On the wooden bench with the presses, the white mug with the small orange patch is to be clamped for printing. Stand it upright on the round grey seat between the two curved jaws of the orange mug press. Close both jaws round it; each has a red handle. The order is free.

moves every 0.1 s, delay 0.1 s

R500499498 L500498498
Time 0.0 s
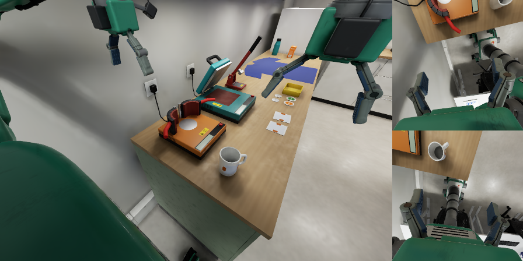C541 R545538305500600500580500440116e562463223 L455536347500600500580500440116e378510328

R500501498 L500500498
R500506498e499510504 L500506498e500510501
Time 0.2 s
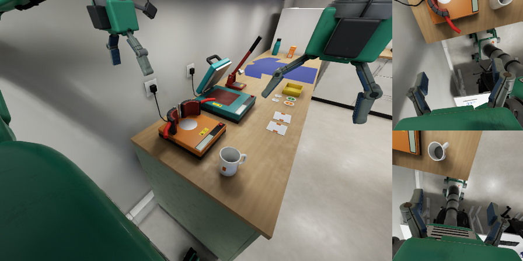C541 R545538305500600500580500440116e562463223 L455536347500600500580500440116e378510328

R501514498e499518503 L501514498e500518501
R501521498e499523504 L501521498e500524501
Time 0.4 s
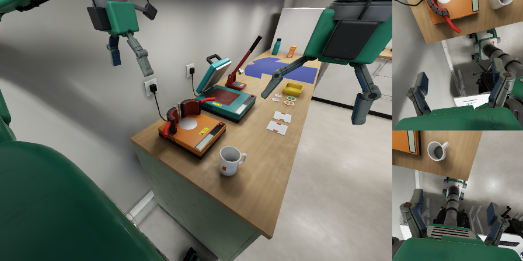C541 R545538305500600500580500440116e563464223 L455536347500600500580500440116e378510328

R501525498e498523505 L501525499e498525501
R500524498e498523505 L500523498e498524500
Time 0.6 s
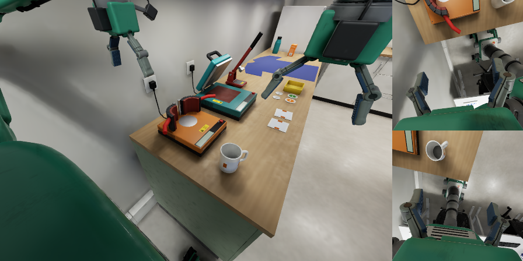C541 R545538305500600500580500440116e562462223 L455537347500600500580500440116e378509328

R500520498e499523504 L500519498e499523500
R500519498e499523503 L500518498e500523501
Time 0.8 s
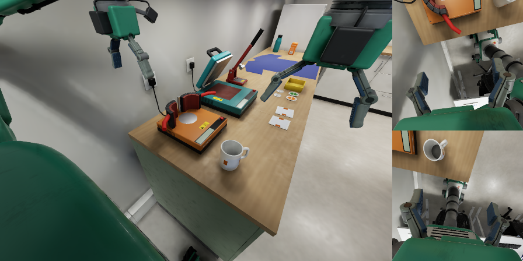C541 R545540305500600500580500440116e562463223 L455537347500600500580500440116e378509328

R500520498e499523503 L500519498e500523501
R500520498e499523504 L500519498e499523500
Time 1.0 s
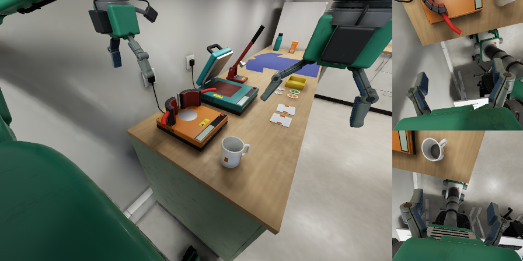C541 R545539305500600500580500440116e562464223 L455537347500600500580500440116e378511328

R500519499e499523503 L500519498e500522500
R500518498e499523503 L501518498e500522501
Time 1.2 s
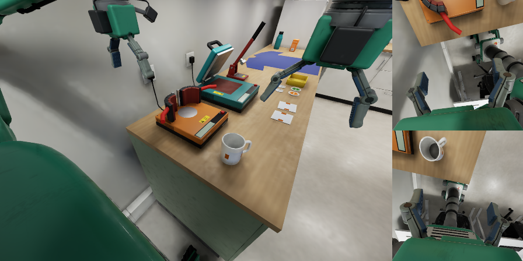C541 R545539305500600500580500440116e562464223 L455537347500600500580500440116e378511328

R501515498e499522502 L501515499e501521500
R501508498e499517502 L500508499e501514500
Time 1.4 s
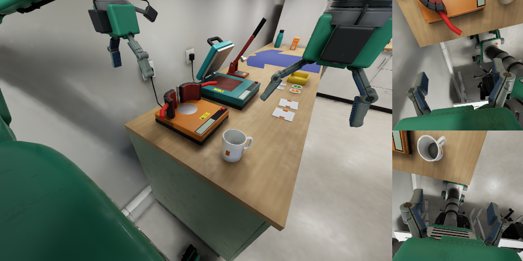C541 R545539305500600500580500440116e562463223 L455537347500600500580500440116e378509328

L500501498
hold
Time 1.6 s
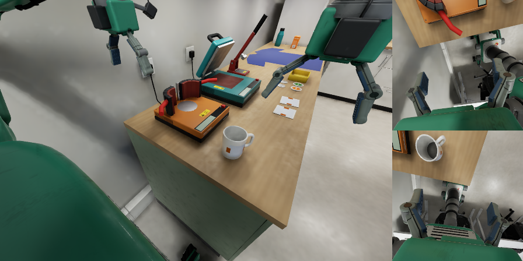C541 R545537305500600500580500440116e563463223 L455535347500600500580500440116e378509328

hold
hold
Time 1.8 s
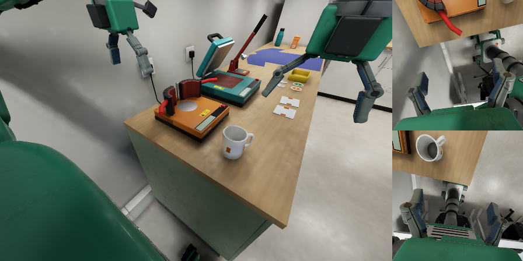C541 R545537305500600500580500440116e563463223 L455535347500600500580500440116e379509328

hold
R512499490 L507502498500495500500e503502504
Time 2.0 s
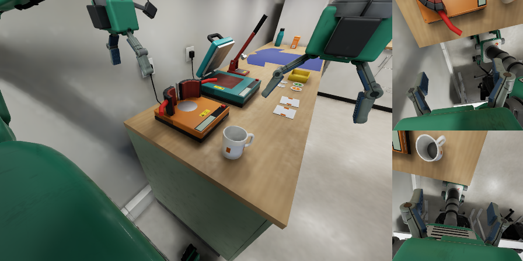C541 R545537305500600500580500440116e562463223 L455535347500600500580500440116e378509328

R525499480 L514505497500489500500e507500507
R537498471 L520506495500484500500e511494507
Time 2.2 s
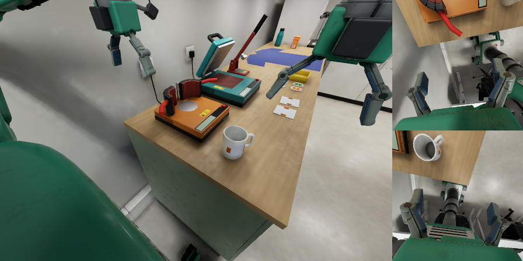C541 R549537302500600500580500440116e564463222 L457536347500600500583500444116e380509328

R541498468 L523507494501481500500
R535499472 L524508495501481500500
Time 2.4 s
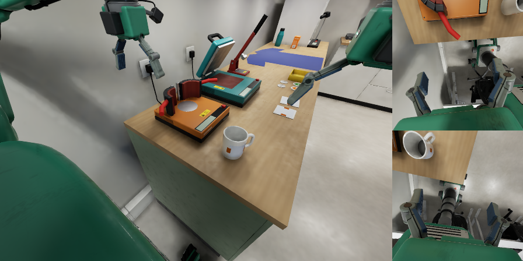C541 R559538295500600500580500440116e571460213 L463539346500600500591500459116e383506330

R525499480 L524509496500481500500
R512499490 L522509497500480499500
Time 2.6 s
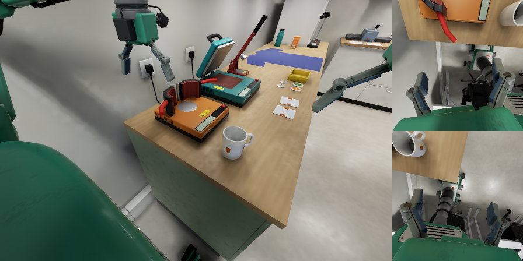C541 R563538291499600500580501440116e573460211 L466541346499600500595501469116e384505331

L522509497500480499500
L522509497500481499500
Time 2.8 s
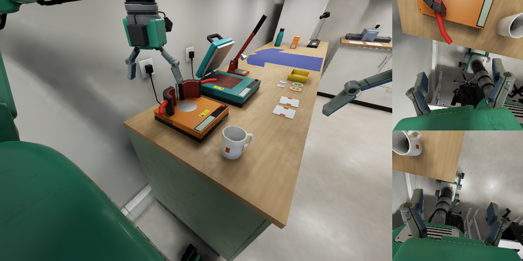C541 R565538290500600500580500440116e574460208 L472543345500600500599500487116e389500332

R499498499 L522508496500481500500
L523508496500481500500
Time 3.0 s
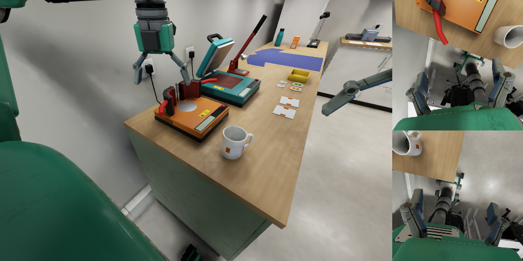C541 R565538290500600500580500440116e574460208 L477546345499600500600501501116e394496333

L524508496500481499500
L524509495500480499500
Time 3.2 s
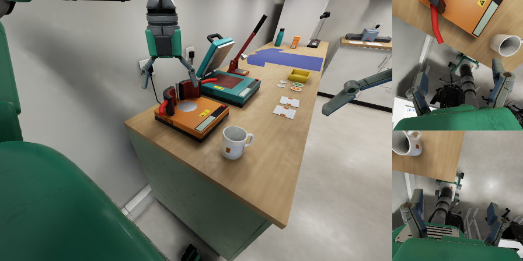C541 R565538290500600500580500440116e574459208 L482548344499600500599501515116e399493333

L523509495500480500500
R500499498 L523508496501481500500
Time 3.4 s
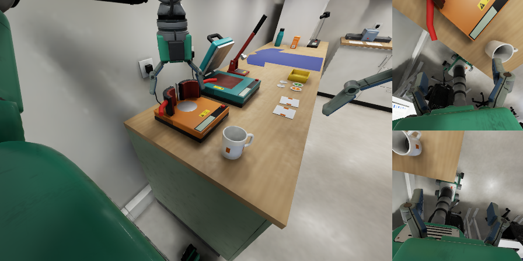C541 R565538290500600500580500440116e574459208 L487550344499600499595501530116e404490333

L523508496501481499500
L523508496500481499500
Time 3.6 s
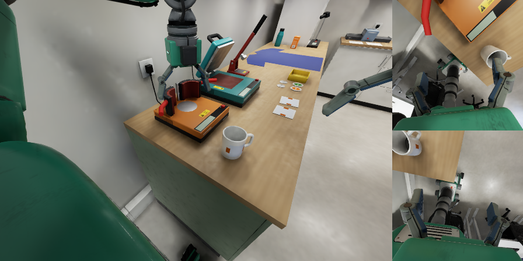C541 R565538290500600500580500440116e574459208 L491552343499600500592501540116e406489333

L523509496500481499500
L523509496500480500500
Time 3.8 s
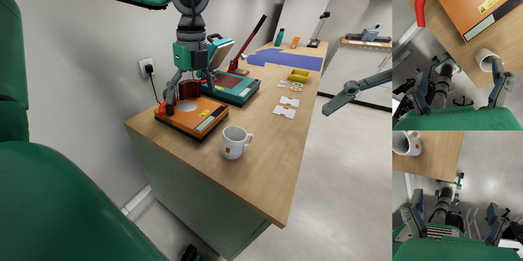C541 R565538290500600500580500440116e574459208 L496554343499600500585501553116e412486334

L523508495500480500500
L523508495500481499500
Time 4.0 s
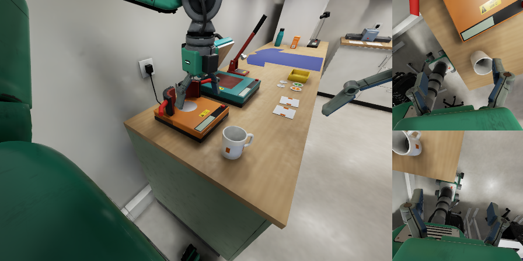C541 R565538290500600500580500440116e574459208 L501556342499600500576501565116e417484333

L523508496501481499500
L523509496500481500500
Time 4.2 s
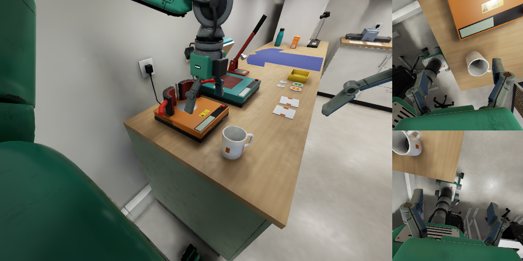C541 R565538290500600500580500440116e574459208 L505558342500600500566500575116e423482333

L523510496500481500500
L522510496500480499500
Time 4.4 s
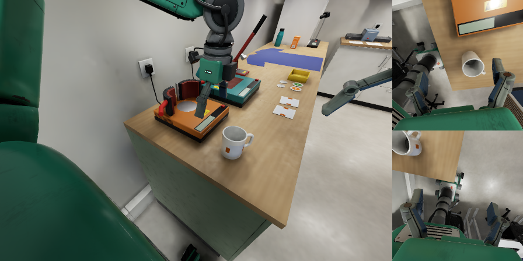C541 R565538290500600500580500440116e573459208 L510560341499600499555501584116e429481333

L521512496501480499500
L520513497501481499500
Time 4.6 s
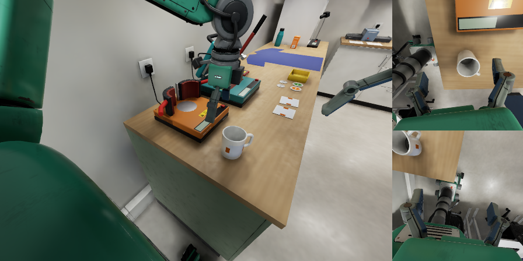C541 R565538290500600500580500440116e573459208 L515563340500600499541501591116e434480332

L519514496500481500500
L517516496500480500500e527500495
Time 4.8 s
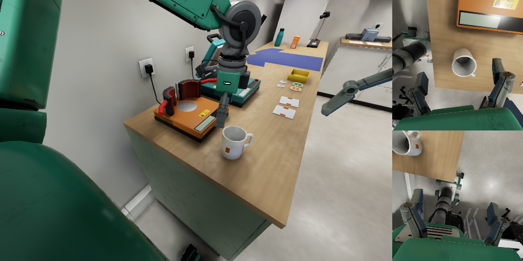C541 R565538290500600500580500440116e573459209 L520567340499600500525500597116e443479331

L517517497500481500500e527500495
L516517496500481499500
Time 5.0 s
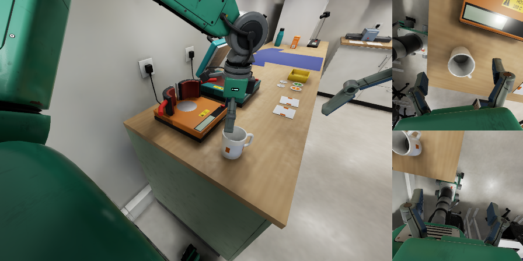C541 R565537290500600500580500440116e573459208 L523571340499600499510501599116e449478330

L515517497501481499500
L512514497501485500500
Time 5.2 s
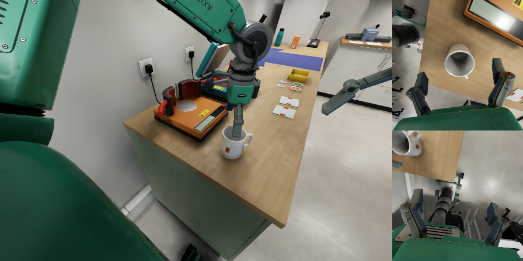C541 R565538290500600500580500440116e573459208 L527575339500600500496500600116e454479329

L510509498500489500500
L505504498
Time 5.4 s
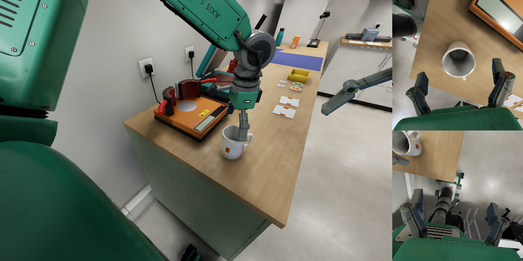C541 R565538290500600500580500440116e573459209 L529578339499600500487500599116e457479329

hold
hold
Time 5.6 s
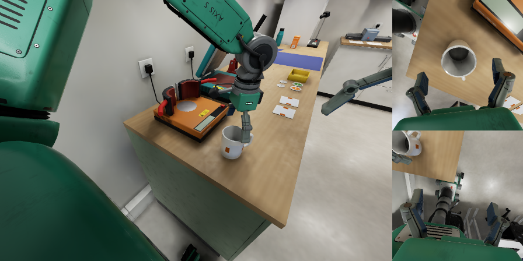C541 R565538290500600500580500440116e573459208 L529578339499600499486500599116e457480329

hold
hold
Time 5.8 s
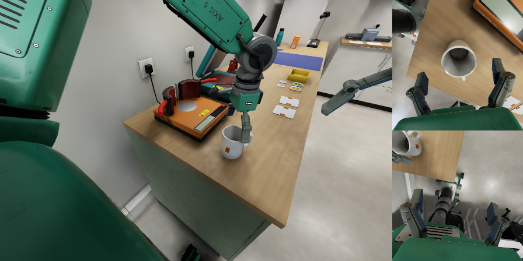C541 R565538290500600500580500440116e573459209 L529578339500600500486500599116e457480329

hold
R500498498 L500497498
R500497497
L500497498
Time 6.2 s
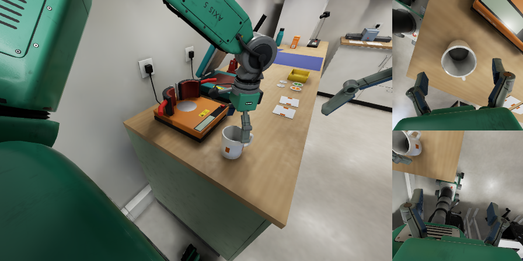C541 R565537290500600500580500440116e573459208 L529578339500600500486500599116e457480329

hold
hold
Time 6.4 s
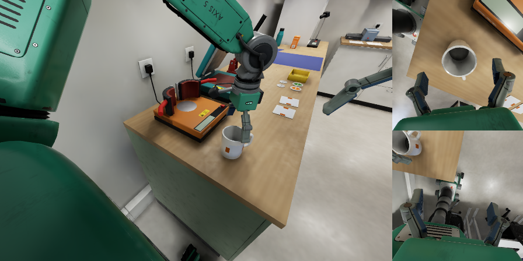C541 R565537290500600500580500440116e573459208 L529578339500600500486500599116e457479329

hold
L500509499500499500500
